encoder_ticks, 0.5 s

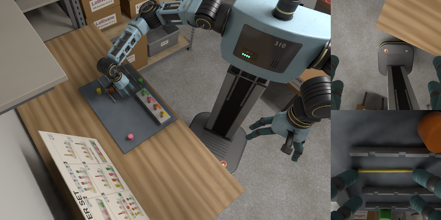R joints -21 67 6 87 -105 92 -74, 275 -514 20, -32 14 -94, -38 -92 0, 60, tips 19 -38 120, 19 38 120, -19 38 120, -19 -37 120. L joints 102 37 -76 102 -76 109 -22, 434 126 371, 0 0 -100, 0 -100 0, 112, tips 19 66 131, 19 -66 131, -19 -66 131, -19 66 131. Torso joints 784. Base. Camera 830 -38 965, -48 -22 -85, -48 88 4
1810,2813,2112,3037,851,3100,1211,60,19,-38,120,19,38,120,-19,38,120,-19,-37,120,3209,2475,1185,3204,1187,3285,1795,112,19,66,131,19,-66,131,-19,-66,131,-19,66,131,784,0,0,2048

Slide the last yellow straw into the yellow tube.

1821,2809,2098,3029,846,3093,1207,45,19,-30,114,19,29,113,-19,30,114,-19,-30,114,3209,2472,1184,3200,1186,3285,1793,112,19,66,131,19,-66,131,-19,-66,131,-19,66,131,784,0,0,2048
